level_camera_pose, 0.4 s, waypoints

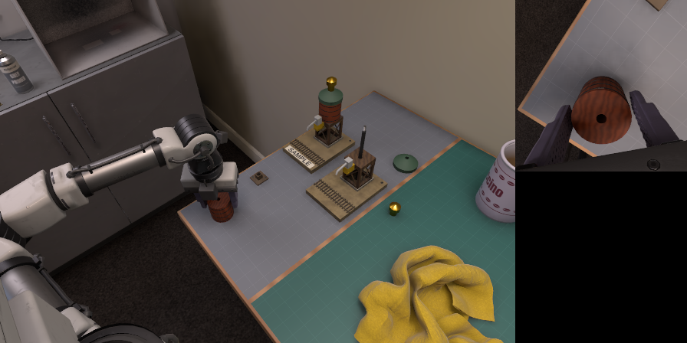R -155 654 503, 1 100 9, 100 0 -6, 61. Base. Camera 699, -8 74 67, 99 10 0
R461664376501600509600500494061 B500500500

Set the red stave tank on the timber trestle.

R461664376501600509600500494055
